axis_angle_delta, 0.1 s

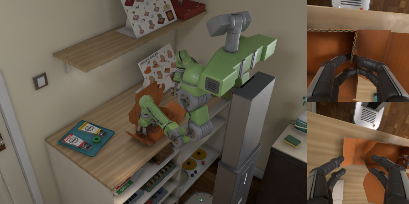R 467 -217 177, -4 17 -99, -24 96 17, 65, tips 18 -40 147, 18 40 147, -18 40 147, -18 -40 147. L 458 122 45, 7 -1 -100, -6 100 -1, 0, tips 18 -7 137, 18 -20 147, -18 -6 140, -18 7 139. Base. Camera -558 1215 1357, 53 -61 -58, -76 -65 0

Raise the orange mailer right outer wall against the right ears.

right position: 1.0 -1.9 -0.8; rotation: 0.02 0.03 -1.00 10.1; gripper: 6.5; thumb: 0.0 0.0 -0.1; index: 0.0 0.0 0.0; middle: 0.0 0.0 0.0; ring: 0.0 0.0 0.0
left position: -0.1 0.1 -1.1; rotation: 0.53 0.84 0.13 1.0; thumb: 0.0 -1.4 -1.1; index: 0.0 1.7 -0.5; middle: 0.0 1.1 -0.4; ring: 0.0 -1.0 -0.4
base: 0.0 0.0 0.0
